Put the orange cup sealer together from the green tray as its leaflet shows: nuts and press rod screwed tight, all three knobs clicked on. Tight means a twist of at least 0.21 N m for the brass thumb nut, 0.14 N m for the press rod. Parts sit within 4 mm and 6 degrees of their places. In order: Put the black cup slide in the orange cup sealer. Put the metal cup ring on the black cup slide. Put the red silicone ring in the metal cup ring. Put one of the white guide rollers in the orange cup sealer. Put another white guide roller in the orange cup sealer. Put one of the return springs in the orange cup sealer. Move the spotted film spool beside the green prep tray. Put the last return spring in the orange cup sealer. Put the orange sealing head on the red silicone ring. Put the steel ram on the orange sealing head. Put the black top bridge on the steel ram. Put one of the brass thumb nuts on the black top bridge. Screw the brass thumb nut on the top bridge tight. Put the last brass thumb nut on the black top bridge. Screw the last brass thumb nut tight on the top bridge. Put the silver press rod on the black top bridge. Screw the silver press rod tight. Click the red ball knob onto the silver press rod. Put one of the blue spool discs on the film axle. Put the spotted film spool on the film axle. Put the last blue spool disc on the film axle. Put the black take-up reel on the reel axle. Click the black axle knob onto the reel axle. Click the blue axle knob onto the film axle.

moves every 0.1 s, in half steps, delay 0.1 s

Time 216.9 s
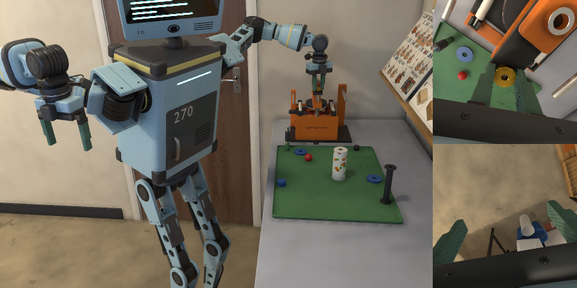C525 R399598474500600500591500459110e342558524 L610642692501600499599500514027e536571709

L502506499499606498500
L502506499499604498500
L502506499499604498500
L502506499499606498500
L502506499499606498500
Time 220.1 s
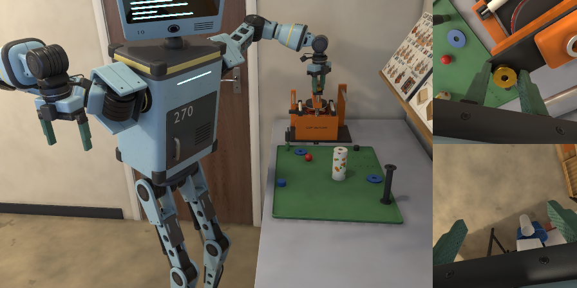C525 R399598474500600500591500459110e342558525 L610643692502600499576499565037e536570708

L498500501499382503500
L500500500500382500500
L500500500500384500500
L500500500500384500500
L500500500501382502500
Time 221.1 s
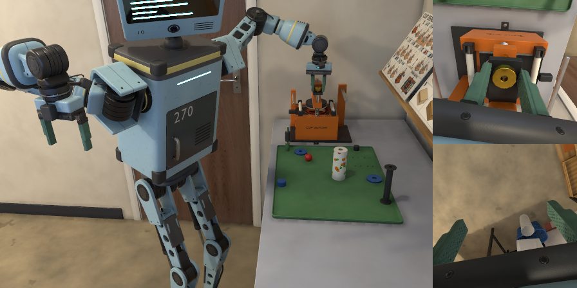C525 R399598474500600500591500459110e342558525 L610643692501600499403501522037e538562704

L500500500500384500500
L500500500500384500500
L500500500500382500500
L500498500500400500500
L500500500500448500500
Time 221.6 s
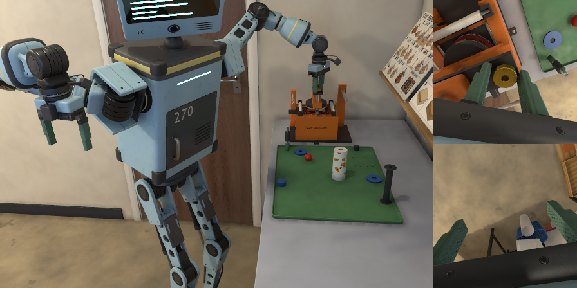C525 R399598474500600500591500459110e342558525 L610643692501600499441500419037e540555699

L500500500500486500480
hold
hold
hold
L500500500500518500500
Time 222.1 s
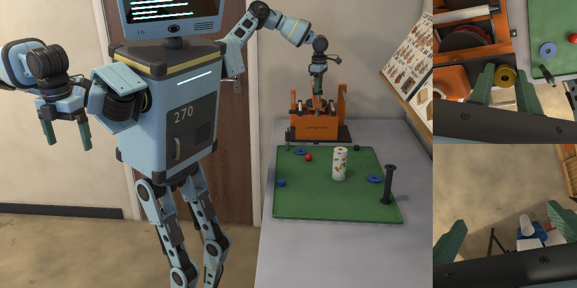C525 R399598474500600500591500459110e342558525 L610643692501600499447500415028e540555699

L500500500500560500500
L500500500500594500500e496518514
L500500500500606500500
L500500500500608500500
L500500500499610498500
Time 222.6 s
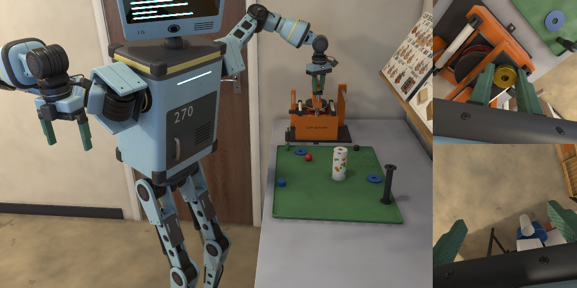C525 R399598474500600500591500459110e342558525 L610643692501600500405501470028e539558702

L500500500499610498500
L499500498500610500500
L499500498500610500500
L499500498499610498500
L499500498499610498500
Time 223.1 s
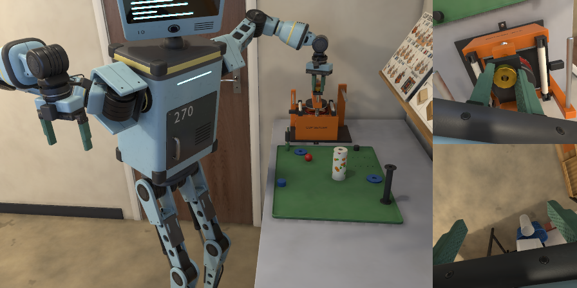C525 R399598474500600500591500459110e342558525 L610643692501600500426501567028e538564705

L499500498499608498500
L499500498500608500500
L499500498500610500500
L499500498498610501500
L499500498498610501500
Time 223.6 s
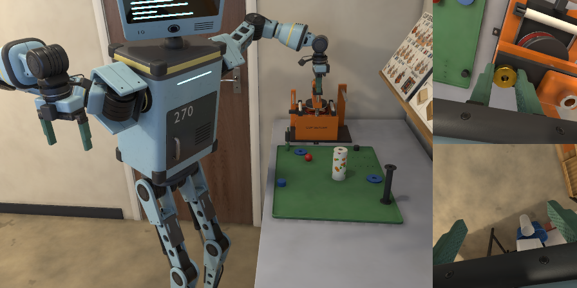C525 R399598474500600500591500459110e342558525 L610643692501600500520500598028e537568707

L500500500499610498500
L500500500499610498500
L500500500500608500500
L500500500500608500500
L500500500500610500500
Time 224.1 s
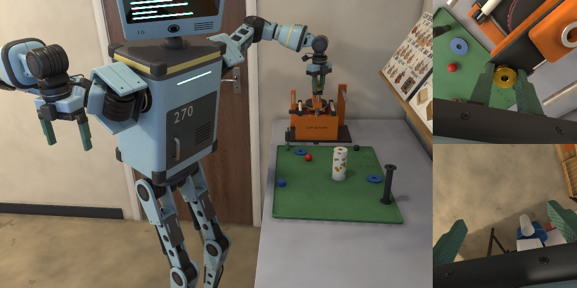C525 R399598474500600500591500459110e342558524 L610643692501600499597499523028e536571709

L500500500500610500500
L502500499500610500500
L502500499500610500500
L502500499499610498500
L502500499499608498500
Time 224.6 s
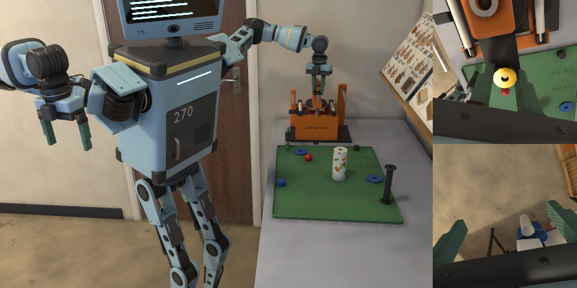C525 R399598474500600500591500459110e342558524 L610643692501600500576499435028e536573709

L502500499500608500500
L502500499500610500500
L502500499499594498500
L502500499499550498500
hold
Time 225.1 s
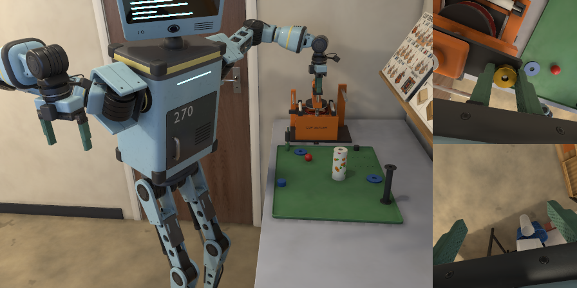C525 R399598474500600500591500459110e342558524 L610643692501600500494500400028e536575710

hold
L502500499498500501510
L502500499498500501508
hold
L500500500
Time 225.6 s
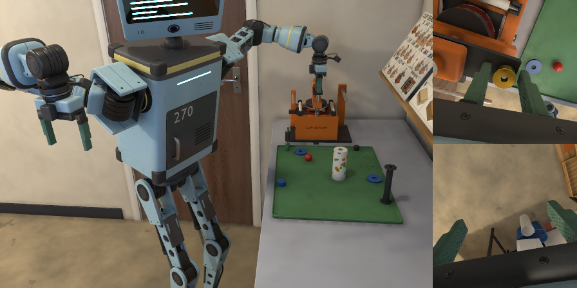C525 R399598474500600500591500459110e342558525 L610643692501600499492499400036e536575710

L500500500500496500500
L500500500500460500500
L500500500500414500500
L500500500500390500500
L500500500500384500500
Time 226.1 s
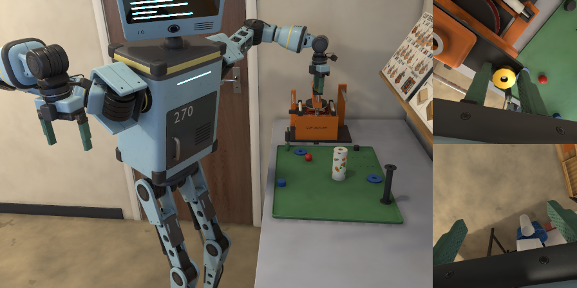C525 R399598474500600500591500459110e342558524 L610643692501600499534499406036e536574710

L500500500501382502500
L498500501501382502500
L500500500500384500500
L500500500500384500500
L500500500501382502500
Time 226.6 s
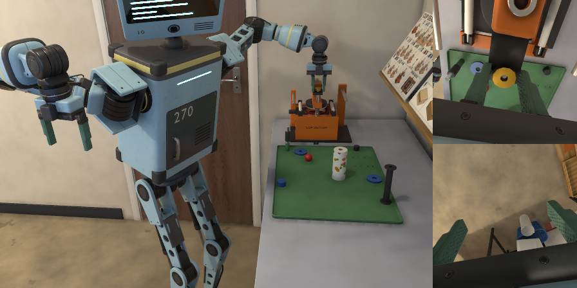C525 R399598474500600500591500459110e342558524 L610643692501600499599498489036e536572709

L500500500501382502500
L500500500500384500500
L500500500500384500500
L500500500500382500500
L498500501500382500500
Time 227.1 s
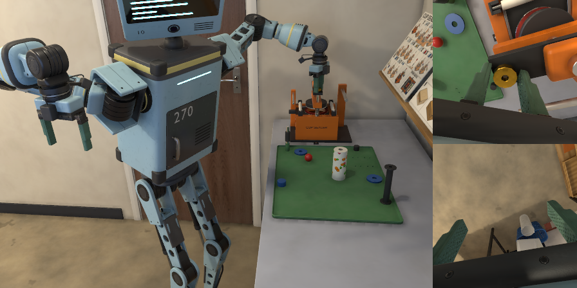C525 R399598474500600500591500459110e342558524 L610643692501600500554500584036e537569708

L500500500498384501500
L500500500498384501500
L500500500501382502500
L500500500501382502500
L500500500500384500500
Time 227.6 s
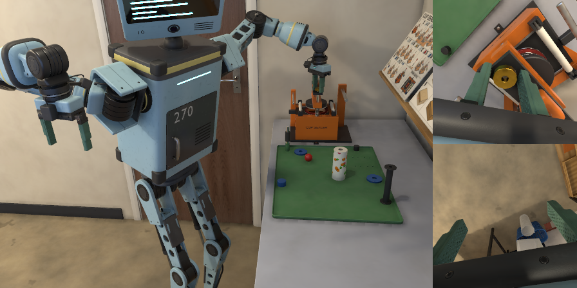C525 R399598474500600500591500459110e342558525 L610643692501600499440501580036e538565705

L498500501500384500500
L500498500500382500500
L500500500500382500500
L500500500500384500500
L498500501501384502500
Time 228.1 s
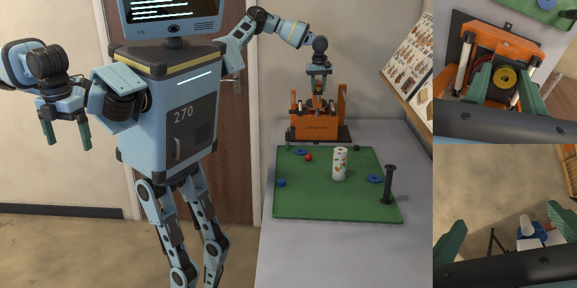C525 R399598474500600500591500459110e342558524 L610643692501600499402501482036e539560703

L500500500500382500500
L500500500500386500500
L500498500500424500500
L500500500500470500481
hold
